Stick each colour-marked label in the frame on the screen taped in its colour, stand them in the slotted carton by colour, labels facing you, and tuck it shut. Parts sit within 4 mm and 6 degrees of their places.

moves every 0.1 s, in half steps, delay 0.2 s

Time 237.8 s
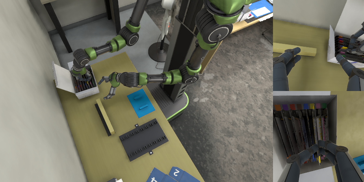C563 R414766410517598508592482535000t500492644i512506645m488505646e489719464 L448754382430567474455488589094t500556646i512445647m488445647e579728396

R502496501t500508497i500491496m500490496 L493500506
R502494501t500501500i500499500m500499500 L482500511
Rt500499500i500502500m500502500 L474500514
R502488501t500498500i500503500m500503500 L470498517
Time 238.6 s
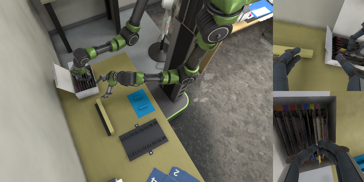C563 R414763410517598507592482535002t500489645i512509646m488509647e489719464 L442754385430567473455488589094t500556646i512445647m488445647e574728396

R441448603470524493500t500500501i500499501m500499501 L473508516
R432458618467528491500t500499503i500500503 L472510518
R427468625465530490500 L472512518
R426474627464530492500t500504499i500497499m500495498 L473512516
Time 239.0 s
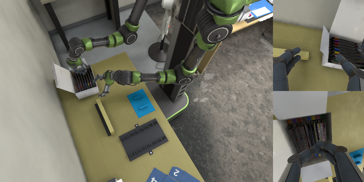C563 R407753421520598493595483528000t500495643i512504645m488503646e485720471 L438755387430567474456488589094t500556646i512445647m488445647e570728395

R427484625464530492500t500506497i500494497 L475514515
R433498616466528493500t500501499i500498499m500498499 L476514513
R451522587470524493500t500501500 L476514513
R469546556476520495500 L476516513
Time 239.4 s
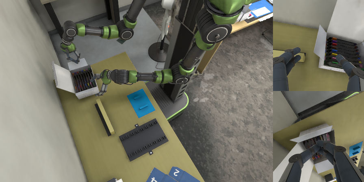C563 R395750441522593470597482515000t500496644i512503646m488503646e480719481 L433758390430567474456489589094t500556646i512445647m488445647e565727395

R486566526480516495500i500498499 L476516513
R496574509484514497500 L479518512
R505564494487514499500t500501499i500499499 L479516512
R511546481490514498500 L480510515
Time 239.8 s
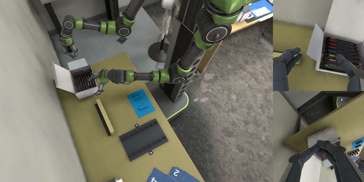C563 R389757450521587455598480507000t500495645i512504646m488503646e480719485 L428761392430567474456489589094t500556646i512445647m488445647e561726396

R514506469496518494500 L480496519
R517468459501524487500t500502499i500498499m500498499 L485478524
R521450450506530483500 L487464532500500504500
R523450447507534481500 L489454539498500508500
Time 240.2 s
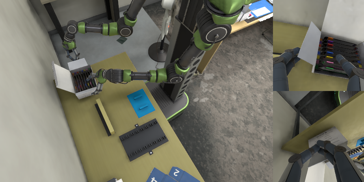C563 R390763447519584449597478499000t500495645i512504646m488503646e483720484 L425762394430567474456489589094t500556646i512445647m488445647e558725396

R525460441507534479500 L488458550497500512500
R524472438507536479500 L485464555493500515500
R525490437508536477500 L486478559491502515500
R525506437508536477500 L487492560489504515500
